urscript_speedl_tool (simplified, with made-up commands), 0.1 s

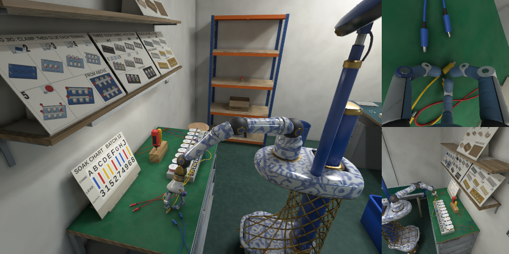R -110 827 754, -29 86 -42, -96 -28 9, 17, tips 0 -18 133, 15 9 133, -8 12 129. Base. Camera 837, 0 43 90, 100 0 0

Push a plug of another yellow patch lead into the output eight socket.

speedl(in_tool([0.000, 0.000, 0.000, 0.00, 0.00, 0.00]), a=5)
rq_move(215)
set_thumb([0.000, 0.000, 0.000])
set_index([0.000, 0.000, 0.000])
set_middle([-0.017, -0.004, 0.006])
set_base([0.000, 0.000, 0.00])
